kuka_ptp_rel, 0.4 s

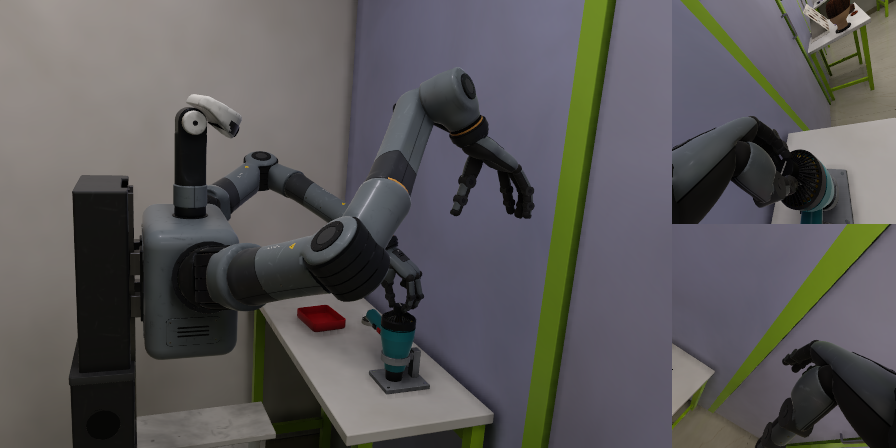R joints 90 85 -42 106 92 -98 44, 539 -276 524, 0 0 -100, 100 0 0, 96, tips 17 -13 122, 29 106 123, 6 107 125, -18 107 121. L joints 97 74 -95 120 93 -38 13, 559 89 210, 0 1 -100, -60 80 1, 22, tips 17 -28 123, 25 -67 124, 6 -67 124, -13 -42 57. Torso joints 615. Base. Camera -49 -1192 717, 31 92 -22, 95 -31 6

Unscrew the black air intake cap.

R: PTP_REL {A1 0.00, A2 0.09, A3 0.06, A4 0.01, A5 0.07, A6 -0.02, A7 -0.04}
L: PTP_REL {A1 -2.65, A2 -2.68, A3 0.83, A4 6.47, A5 -30.90, A6 -17.80, A7 55.75}
L: GRIP(7.0)
